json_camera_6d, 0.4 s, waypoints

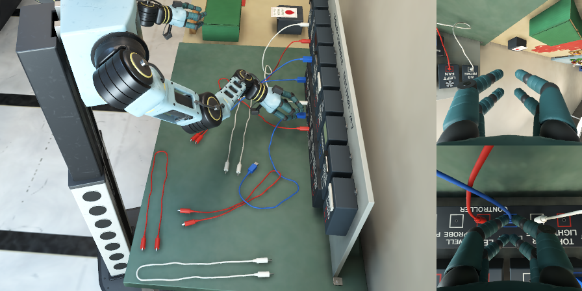R 260 -114 1426, 87 37 34, 8 -76 64, 2, tips 18 -7 131, 19 11 131, -19 7 130, -19 -6 130. L -69 -468 1556, 78 -15 61, -55 -63 55, 18, tips 19 17 131, 19 -17 131, -19 -17 131, -19 17 131. Base. Camera 1112, 0 -65 -76
{"right": {"position": [0.260, -0.114, 1.426], "rotation": [-0.495, 0.531, 0.688, 0.076, -0.762, 0.643], "gripper": 0.002, "thumb": [0.018, -0.007, 0.131], "index": [0.019, 0.011, 0.131], "middle": [-0.019, 0.007, 0.130], "ring": [-0.019, -0.006, 0.130]}, "left": {"position": [-0.069, -0.468, 1.556], "rotation": [-0.308, 0.760, 0.572, -0.549, -0.634, 0.545], "gripper": 0.018, "thumb": [0.019, 0.017, 0.131], "index": [0.019, -0.017, 0.131], "middle": [-0.019, -0.017, 0.131], "ring": [-0.019, 0.017, 0.131]}, "base": [0.000, 0.000, 0.000]}

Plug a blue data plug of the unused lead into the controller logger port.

{"right": {"position": [0.280, -0.112, 1.425], "rotation": [-0.500, 0.525, 0.689, 0.086, -0.762, 0.642], "gripper": 0.000, "thumb": [0.019, -0.001, 0.129], "index": [0.019, 0.003, 0.128], "middle": [-0.019, 0.001, 0.128], "ring": [-0.019, -0.001, 0.128]}, "left": {"position": [-0.070, -0.468, 1.556], "rotation": [-0.309, 0.759, 0.573, -0.549, -0.634, 0.544], "gripper": 0.018, "thumb": [0.019, 0.017, 0.131], "index": [0.019, -0.017, 0.131], "middle": [-0.019, -0.017, 0.131], "ring": [-0.019, 0.017, 0.131]}, "base": [0.000, 0.000, 0.000]}
